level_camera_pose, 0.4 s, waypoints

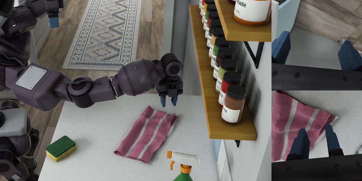R 138 908 1161, 0 100 -2, 98 0 19, 33. L -359 721 1511, 0 100 0, -20 0 98, 94. Camera 990, 0 59 81, 100 -1 0
R535727540500600498598500519033 L410680628500600500480500598094

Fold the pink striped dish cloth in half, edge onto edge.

R525728545499600498577502564033
